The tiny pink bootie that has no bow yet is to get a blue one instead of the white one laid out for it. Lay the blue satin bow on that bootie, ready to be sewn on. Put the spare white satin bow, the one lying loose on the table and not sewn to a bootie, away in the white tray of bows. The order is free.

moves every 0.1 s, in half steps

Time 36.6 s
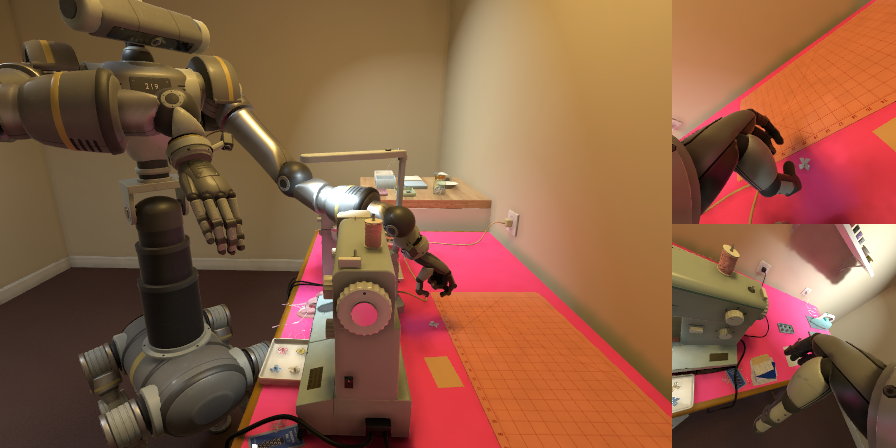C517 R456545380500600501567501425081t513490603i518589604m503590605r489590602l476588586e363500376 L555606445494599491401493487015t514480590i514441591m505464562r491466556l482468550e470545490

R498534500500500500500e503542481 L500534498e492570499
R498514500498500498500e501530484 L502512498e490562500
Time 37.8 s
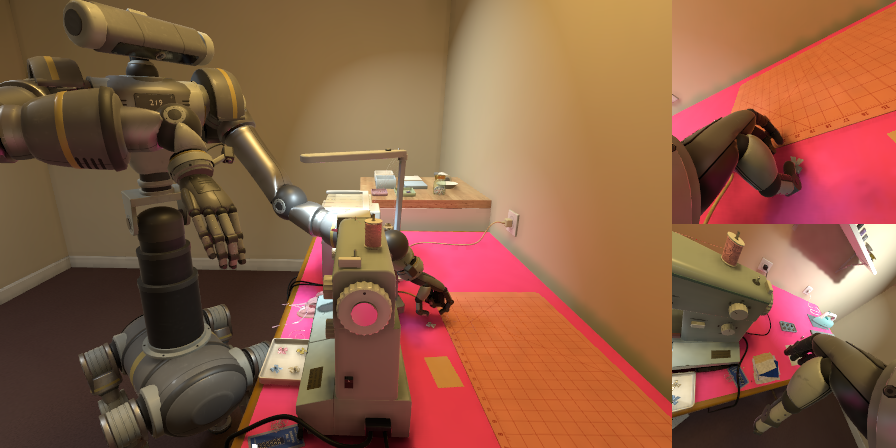C517 R456550380500600501567501425081t513490603i518589604m503590605r489590602l476588586e364506373 L556619446502598479404497474015t514480590i514441591m505464562r491466555l482468550e466559491

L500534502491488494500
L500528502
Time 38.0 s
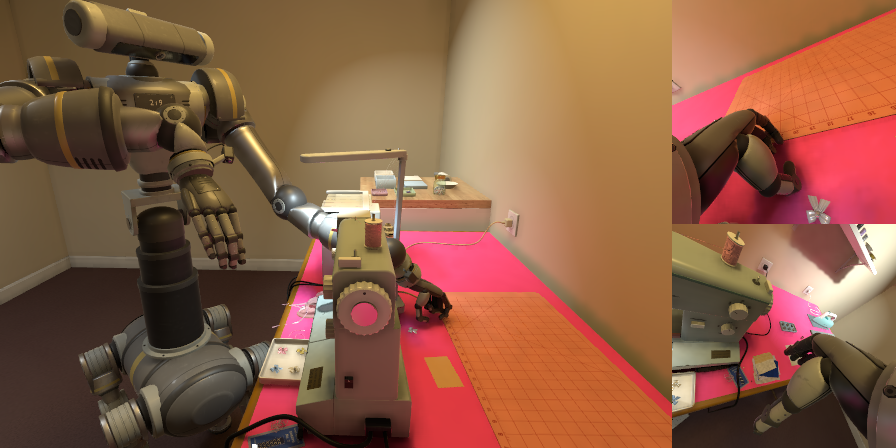C517 R456550380500600501567501425081t513490603i518589604m503590605r489590602l476588586e364506373 L556623446507596474406498467015t514480590i514441591m505464562r491466556l482468550e466559491

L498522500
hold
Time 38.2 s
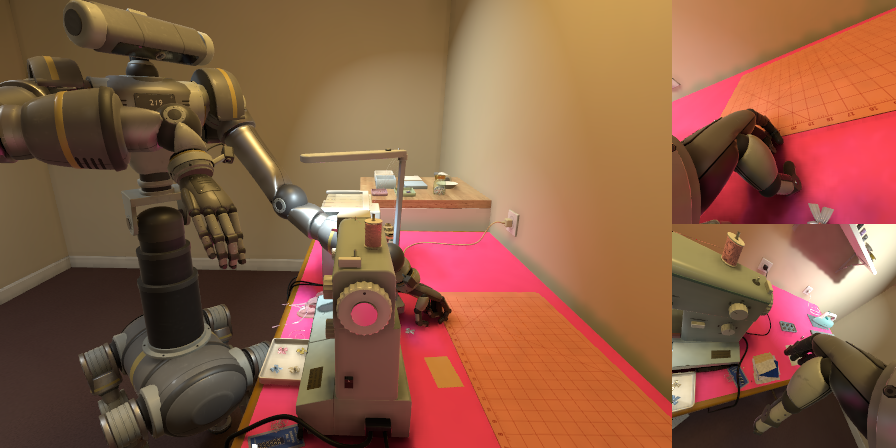C517 R456550380500600501567501425081t513490603i518589604m503590605r489590602l476588586e364506373 L556626446508596474406499467015t514480590i514441591m505464562r491466556l482468550e467558490

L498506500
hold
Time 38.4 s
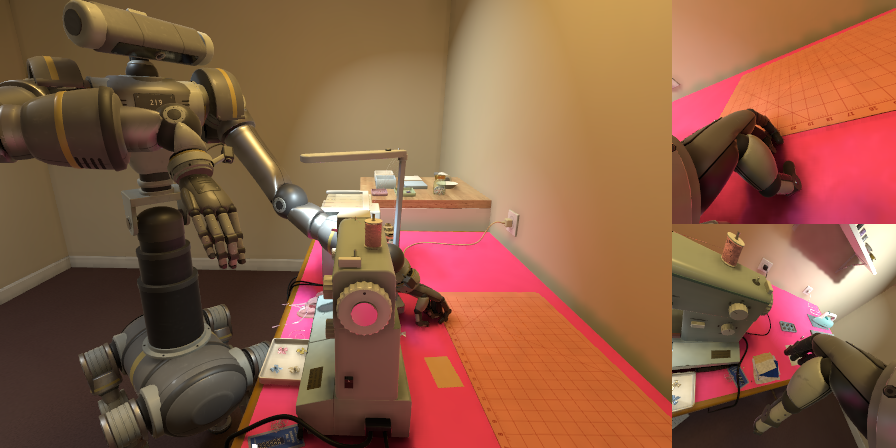C517 R456550380500600501567501425081t513490603i518589604m503590605r489590602l476588586e364506373 L556626446508596474406499467015t514480590i514441591m505464562r491466556l482468550e467558490

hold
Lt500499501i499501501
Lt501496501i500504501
